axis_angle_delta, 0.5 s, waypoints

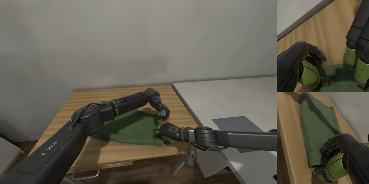R 349 -160 809, 15 15 -98, 66 72 21, 42, tips 15 19 124, 21 75 125, 4 75 125, -13 76 122, -27 78 109. L 475 -192 806, -3 15 -99, -21 97 16, 42, tips 15 -18 125, 21 -75 125, 4 -76 125, -13 -76 122, -27 -78 110. Base. Head -6 38. Camera 108 -12 1326, 79 -8 -61, -11 -99 0

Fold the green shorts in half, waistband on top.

right position: 0.0 0.0 -0.9; rotation: 0.16 -0.98 -0.09 0.1; gripper: 4.2; thumb: 0.0 0.1 0.0; index: 0.0 0.0 0.0; middle: 0.0 0.0 0.0; ring: 0.0 0.0 0.0; little: 0.0 -0.1 0.0
left position: 0.0 0.0 -0.9; rotation: 0.88 0.43 -0.20 0.1; gripper: 4.2; thumb: 0.0 0.0 0.0; index: 0.0 0.0 0.0; middle: 0.0 0.0 0.0; ring: 0.0 0.0 0.0; little: 0.0 0.0 0.0
base: 0.0 0.0 0.0
